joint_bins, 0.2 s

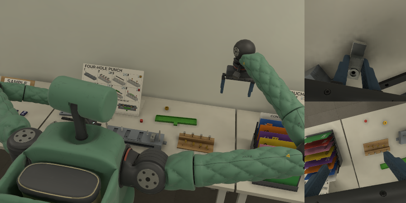R joints 159 78 -133 115 -69 108 -145, 556 -525 512, 0 0 -100, 0 100 0, 110. L joints 89 54 -112 117 79 -70 22, 656 253 32, 0 0 -100, 68 73 0, 24. Torso joints 671. Base. Camera -670 -395 1296, 79 16 -59, 21 -98 2

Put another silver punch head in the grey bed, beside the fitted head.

129 128 128 127 129 129 128 255 136 129 129 136 132 123 124 0 126 128 128 128
